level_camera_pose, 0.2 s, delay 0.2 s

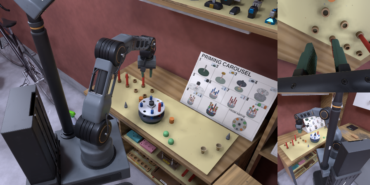R 31 767 1083, 0 100 -1, -100 0 3, 32. Base. Camera 922, -1 64 77, 100 2 0
R508692521500600499400500503032 B500500500

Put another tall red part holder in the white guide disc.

R504695536499600500400499503032
